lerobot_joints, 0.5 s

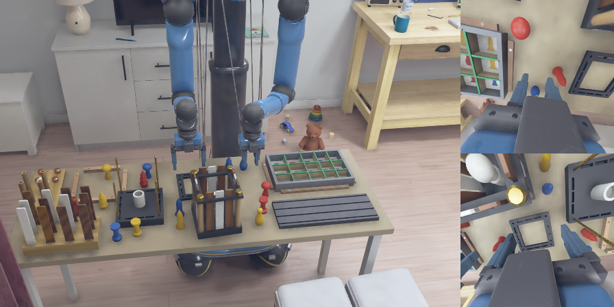R joints 0 -2 122 0 -114 0, 420 -217 161, 10 0 -100, 0 -100 0, 94. L joints -35 -2 111 0 -110 35, 358 23 105, 0 0 -100, 0 -100 0, 37. Torso joints 736. Base. Camera 1804 -274 1226, -80 12 -59, 14 99 1
{"right_j1.pos": 0.4, "right_j2.pos": -1.9, "right_j3.pos": 122.0, "right_j4.pos": 0.2, "right_j5.pos": -114.4, "right_j6.pos": -0.3, "right_grip.pos": 100, "left_j1.pos": -34.7, "left_j2.pos": -1.6, "left_j3.pos": 111.2, "left_j4.pos": 0.0, "left_j5.pos": -109.7, "left_j6.pos": 34.7, "left_grip.pos": 39, "t1.pos": 736.2, "forward.pos": 0.0, "left.pos": 0.0, "turn_left.pos": 0.0}

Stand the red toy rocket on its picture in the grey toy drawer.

{"right_j1.pos": 0.4, "right_j2.pos": -1.9, "right_j3.pos": 122.0, "right_j4.pos": 0.2, "right_j5.pos": -114.4, "right_j6.pos": -0.4, "right_grip.pos": 100, "left_j1.pos": -40.8, "left_j2.pos": 1.7, "left_j3.pos": 107.4, "left_j4.pos": 0.0, "left_j5.pos": -109.2, "left_j6.pos": 40.9, "left_grip.pos": 39, "t1.pos": 736.2, "forward.pos": -0.2, "left.pos": 0.0, "turn_left.pos": 0.0}
